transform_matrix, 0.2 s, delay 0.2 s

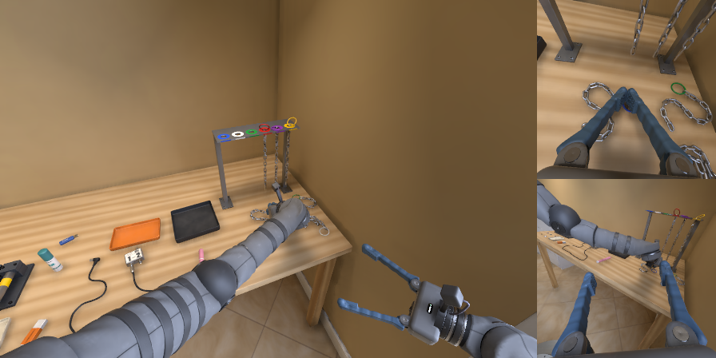R 430 -121 219, 45 88 -12, 86 -39 33, 124. L 798 140 47, 70 40 -59, 50 -87 0, 0. Camera 106 17 702, 79 16 -59, 20 -98 0
right matrix: -0.239 0.860 0.451 0.430 0.254 -0.393 0.884 -0.121 0.937 0.326 -0.125 0.219; gripper: 0.124
left matrix: 0.513 0.500 0.698 0.798 0.294 -0.866 0.404 0.140 0.807 -0.002 -0.591 0.047; gripper: 0.000

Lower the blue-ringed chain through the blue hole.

left matrix: 0.502 0.456 0.735 0.807 0.256 -0.890 0.378 0.132 0.826 -0.002 -0.564 0.025
